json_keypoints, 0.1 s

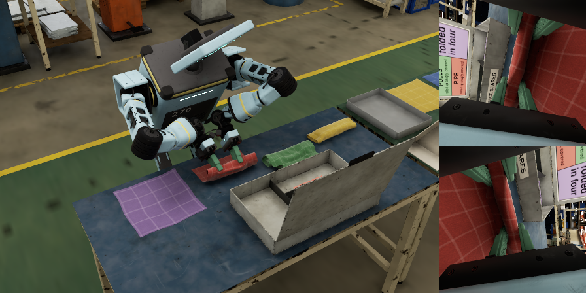R 438 -56 56, 83 10 -54, 54 0 84, 24. L 438 43 56, 84 -9 -53, -54 1 -84, 24. Base. Camera 1678 -792 1272, -68 41 -61, 52 85 -1
{"right": {"points": [337.6, -68.6, 120.7, 425.9, -56.3, 37.4, 449.8, -56.4, 74.3]}, "left": {"points": [337.2, 54.1, 119.9, 426.2, 42.9, 37.2, 449.9, 42.5, 74.4]}, "base": [0.0, 0.0, 0.000]}

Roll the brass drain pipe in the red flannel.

{"right": {"points": [338.5, -67.9, 108.2, 438.2, -56.2, 40.2, 453.6, -56.5, 71.7]}, "left": {"points": [337.9, 52.8, 107.5, 438.0, 41.8, 39.9, 453.2, 41.5, 71.8]}}
